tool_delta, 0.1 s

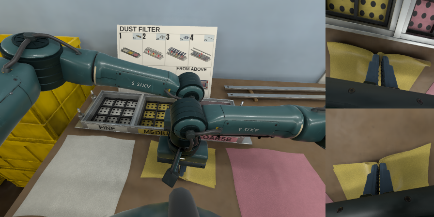R 45 424 203, -1 100 -1, -99 0 15, 4. L 61 425 297, 0 100 -1, 99 0 -15, 6. Base. Head 6 43. Camera 463, 0 68 73, 100 0 0

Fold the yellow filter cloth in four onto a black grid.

R500500497500500500502 L500500497500500500501 B500500500
